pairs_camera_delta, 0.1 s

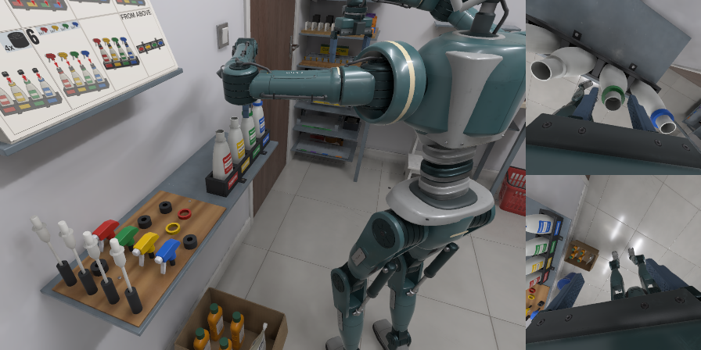R 287 -397 1038, -1 83 56, 94 -18 28, 110. L -55 -226 1088, -2 83 56, 11 -55 83, 54. Base. Camera 611, 1 -83 -56

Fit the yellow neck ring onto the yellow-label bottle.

L: position x=+0 y=-5 z=-3 | base forward=+0 left=+0 turn_left=+0.0
